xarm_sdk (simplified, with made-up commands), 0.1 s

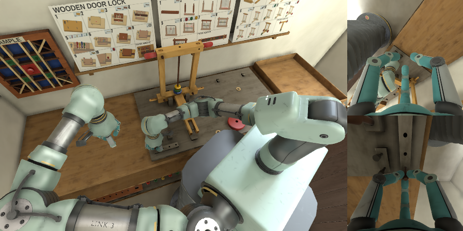R 431 62 881, 0 0 -100, -56 83 0, 9, tips 0 -11 146, 11 6 146, -12 6 146. L 470 229 1165, 1 0 -100, 71 71 1, 28, tips 0 22 146, 19 -11 146, -19 -11 146. Base. Camera 85 274 1780, 40 -40 -83, -69 -72 2
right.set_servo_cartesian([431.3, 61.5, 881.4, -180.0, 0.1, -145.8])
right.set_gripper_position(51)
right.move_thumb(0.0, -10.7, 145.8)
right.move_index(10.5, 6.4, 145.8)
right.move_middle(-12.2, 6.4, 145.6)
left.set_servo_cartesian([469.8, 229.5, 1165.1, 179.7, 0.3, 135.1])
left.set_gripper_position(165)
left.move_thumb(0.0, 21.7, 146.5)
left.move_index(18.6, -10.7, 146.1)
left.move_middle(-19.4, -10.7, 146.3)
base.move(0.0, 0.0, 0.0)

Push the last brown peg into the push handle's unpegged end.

right.set_servo_cartesian([430.7, 61.9, 903.6, -180.0, 0.1, -145.8])
right.set_gripper_position(0)
right.move_thumb(0.0, -1.2, 141.2)
right.move_index(-2.0, -0.8, 138.3)
right.move_middle(0.3, -0.4, 138.9)
left.set_servo_cartesian([469.8, 229.4, 1165.1, 179.7, 0.3, 135.1])
left.set_gripper_position(163)
left.move_thumb(0.0, 21.8, 146.4)
left.move_index(18.2, -10.4, 146.0)
left.move_middle(-19.5, -10.7, 146.3)
base.move(-0.1, -0.1, 0.0)
